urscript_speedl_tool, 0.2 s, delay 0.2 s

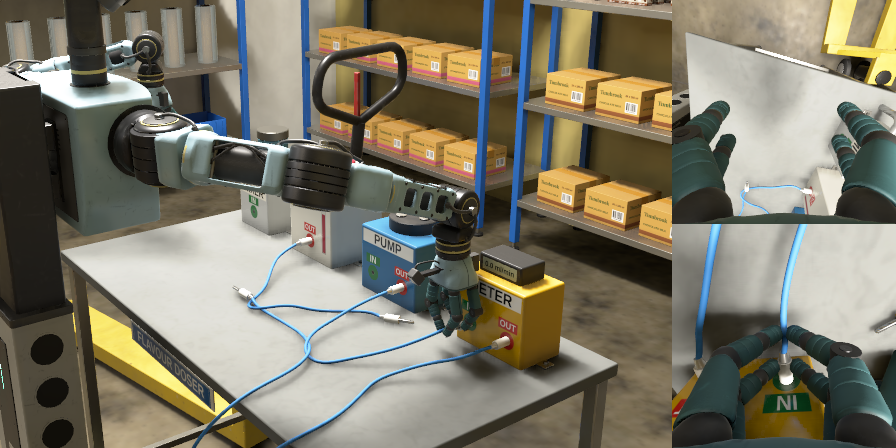R 200 715 1433, 3 100 1, -52 1 85, 1, tips 19 -8 131, 19 9 131, -19 13 130, -19 -11 130. L -422 542 2034, 0 100 0, 63 0 77, 99, tips 19 57 131, 19 -58 131, -19 -58 131, -19 58 131. Base. Camera 1568, 0 34 94, 100 1 0

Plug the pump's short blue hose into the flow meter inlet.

speedl(in_tool([0.077, -0.001, -0.127, -0.02, 0.02, -0.51]), a=5) # right
rq_move(0) # right
set_thumb([0.000, -0.008, 0.000]) # right
set_index([0.000, 0.027, -0.010]) # right
set_middle([0.000, 0.014, -0.003]) # right
set_ring([0.000, -0.014, -0.002]) # right
speedl(in_tool([0.000, -0.002, -0.001, 0.00, 0.00, 0.00]), a=5) # left
rq_move(102) # left
set_thumb([0.000, -0.034, 0.000]) # left
set_index([0.000, 0.032, 0.000]) # left
set_middle([0.000, 0.032, 0.000]) # left
set_ring([0.000, -0.032, 0.000]) # left
set_base([0.000, 0.000, 0.00])
